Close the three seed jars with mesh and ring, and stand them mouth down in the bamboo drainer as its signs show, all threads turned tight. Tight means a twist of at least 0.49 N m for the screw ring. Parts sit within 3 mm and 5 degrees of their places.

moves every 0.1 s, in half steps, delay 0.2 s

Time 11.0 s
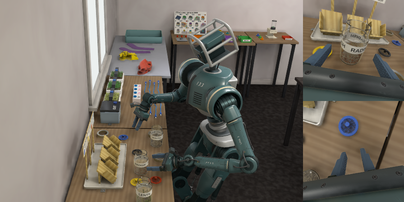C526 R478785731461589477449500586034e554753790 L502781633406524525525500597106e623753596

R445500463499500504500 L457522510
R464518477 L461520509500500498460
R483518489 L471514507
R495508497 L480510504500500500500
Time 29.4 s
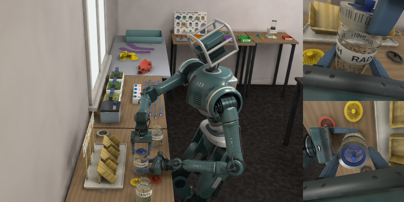C526 R493767635500600499402500518072e502716710 L490788636406524524525500597076e612759600

R500502502500608500500
R502502502502608500500
R502502500502606500500
R502502500502590500500
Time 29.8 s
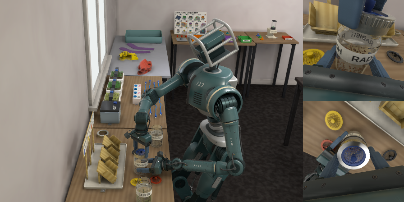C526 R493767635500600499442501582072e504720709 L490788636406524524525500597076e612759600

R500502502500568498500e508516498
R500500502500538498500
R498502500500522500500
hold
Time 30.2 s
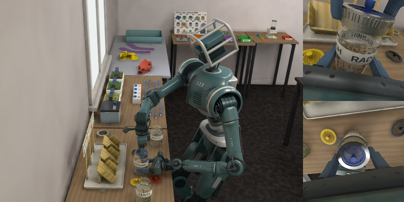C526 R493767635500600499492501600072e505722709 L490788636407524527528500596076e610757597

hold
R498502500500512500515
hold
hold
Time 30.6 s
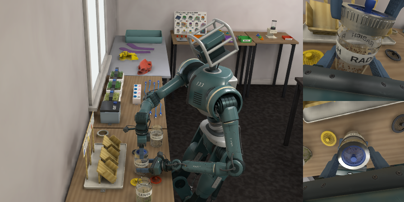C526 R493767635500600499494501600072e505722709 L490788636407524528529500596076e610757596

hold
R500494500
R497474503
R489456513500500500509
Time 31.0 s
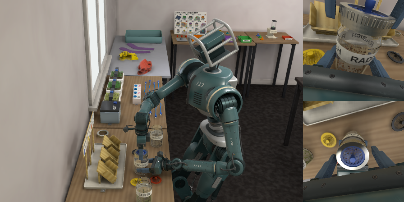C526 R493767635500600499499501600087e505722709 L490788636406524523524500597076e612759600

R465456543500502500500
R443468576500506500500e460486567 L500496500
R446490607500514500500e454490603 L500476500
R466508622500522498500e458494622 L496448499502500500500
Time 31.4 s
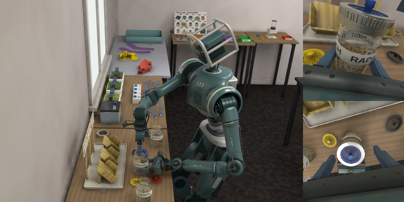C526 R488760641500600499500501600096e500719716 L490788636406524524525500597076e612759600

R490516627502530498500e472502631 L482418494514496497500e477478454
R505516630502536500500 L468404485531492491500e460474450
R515518630502538500500e501506631 L458422479557484481500e453482465
R521518631500540498500e510498633 L455450475580476474500
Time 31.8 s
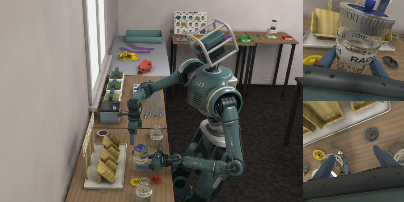C526 R482761666500600499518501598096e494720743 L487776635406525523522493597076e607755592

R528518631500542498500 L456468477592470471500
R535518627502540498500 L458474479592468471500
R540520624502540500500 L461476480591466469500
R548524620502540500500 L463476480593464469500e464530551
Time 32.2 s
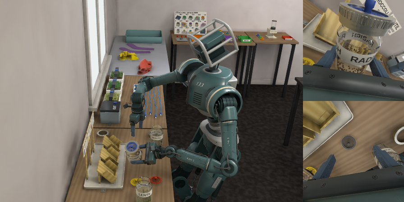C526 R487764693500600499545501589096e499720771 L478766630407530522499439579076e599756592

R562530611502540500500 L463474480592462471500e461534564
R574538600502540498500 L462476478590460471500e455530572
R578558583500540498500 L460474478590460473500e447524574
R570572566500538500500 L460476478588458474500e440518577
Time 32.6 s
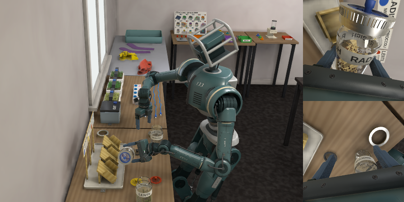C526 R498770717500600500569501573096e513719794 L470761626409537521467408520076e590762604

R550574542502530500500 L462476478588456472500e434512579
R525560519502522500500 L462476478588454472500
R508536506 L460476478588452474500
L460482478589452476500
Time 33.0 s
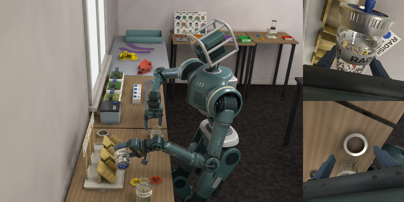C526 R511784729500600500584500554096e523720803 L462756621411542519454426451076e577764620

R500502500500500500500 L463502482587450476500
L468524487583450475500e446480572
L478530495567460479500
L489522498546472487500e482492531
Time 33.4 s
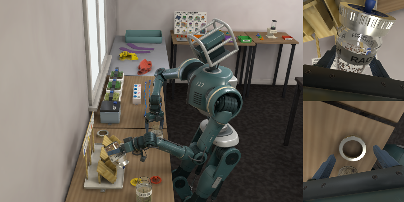C526 R511787729500600500586500551096e523720803 L454755617414548517472482406076e563761634

R500498500 L498512498523484495500e497498507
hold
L500498500
L500498500500500500500
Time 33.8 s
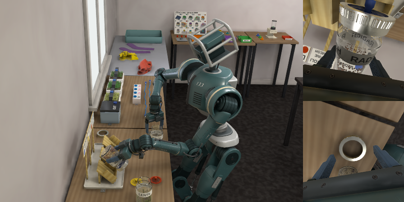C526 R511787729500600500586500551096e523720803 L451759617415550516489512401076e561759638

hold
hold
R498516498 L484518502
R496532499 L470536503
R498538500 L466544502
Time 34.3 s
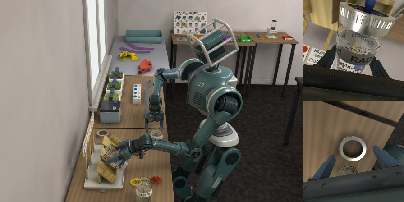C526 R511787729500600500586500551096e523720803 L451759617415550516489512401076e561759638

R500534500500500500466 L471538500
R502524500 L484528500
R500514500 L494520499
R500506500 L500512500
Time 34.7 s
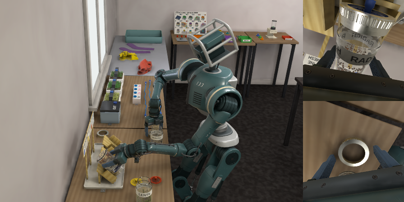C526 R511794729500600500586500551089e523723801 L444768618415550516489512401076e559758637

L500506502500500498521
hold
L500502500
hold
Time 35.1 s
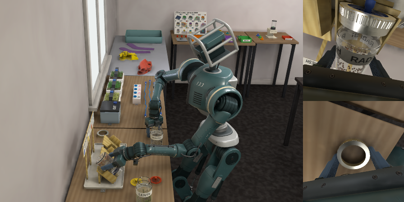C526 R510795729500600500586500551072e523724801 L444770618415551516489512401086e559758637

hold
L500500500
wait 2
L520488498
L546476494498502500460
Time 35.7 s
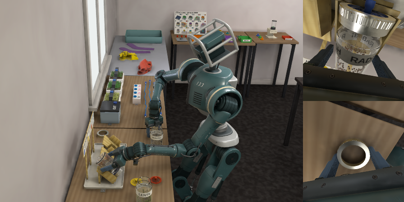C526 R510795729500600500586500551072e523724801 L444771618415551516489512401097e559758636

L579464488494502501460e559530487
L604462489485508499460e578536474
L610480498462520496460e587532460
R500502500 L602502506439536493462e589524447
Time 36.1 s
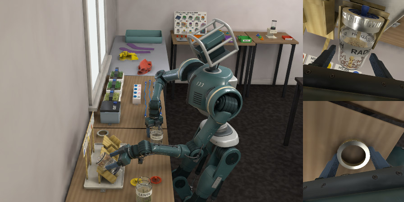C526 R510795729500600500586500551072e523724801 L456765616415551515488509401077e570763634

L586516507424546492500e579512433
L575518506420552491500e567502423
L571518504419556488500e559492417
L571518504421558487500
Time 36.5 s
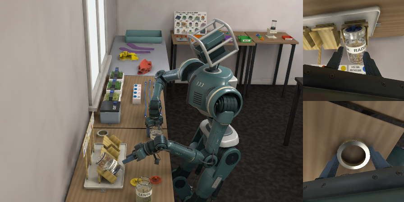C526 R510795729500600500586500551072e523724801 L476765616421560511463468413041e586767622

L569516505425560486500
L571516506427564484500
L571514504430566481500
L571516504432568481500e527458420
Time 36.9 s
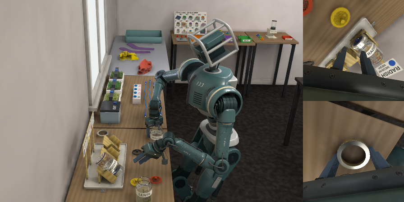C526 R510795729500600500586500551072e523724801 L491768617431572505432436464034e597761603

L569516505436570480500e521454428
L571516504437572477500e517450431
L568518503441574476500e512446434
L562524502445574475500e504450444
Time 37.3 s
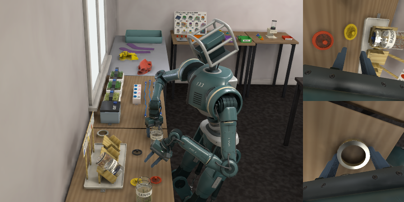C526 R510795729500600500586500551072e523724801 L506772618442582498422446533034e601752587

L539540499449576473500e487462460
L516556496453576472500e472474476
L499552494464564477500e468486487
L495536495476544483500
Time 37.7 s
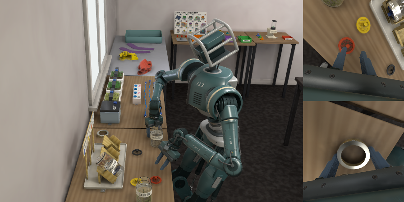C526 R511795729500600500586500551072e523724801 L516780618457590491454487588034e599743578

L495518497488524491500
hold
hold
hold
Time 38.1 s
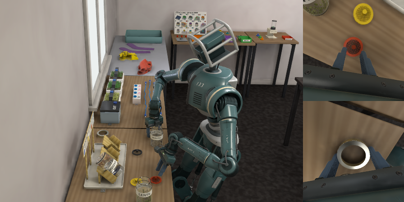C526 R511795729500600500586500551072e523724801 L516785617462592489474501596034e596743577

L494516499500498502500
L489532498
L487538497
L485534497500500500476
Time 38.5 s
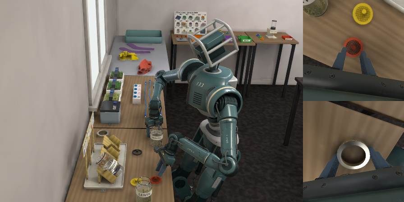C526 R511795729500600500586500551072e523724801 L515787617462592489473500596034e596743578

L489524498
L494514499
hold
L498502500
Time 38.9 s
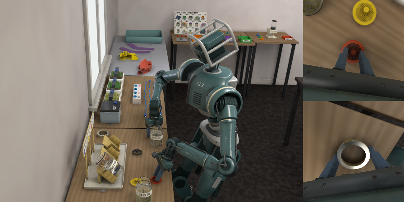C526 R511795729500600500586500551072e523724801 L512793616462592489473500596019e595745579

L500502500
hold
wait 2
L500480500
L500454498
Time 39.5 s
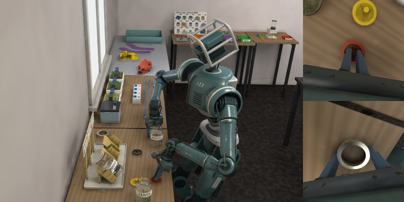C526 R511795729500600500586500551072e523724801 L512794616462592489473500596012e595745579

L498416492500498502500
L499394486500496500500e480476482
L498386474500490500500e475474481
L499392457500484498500e475470479
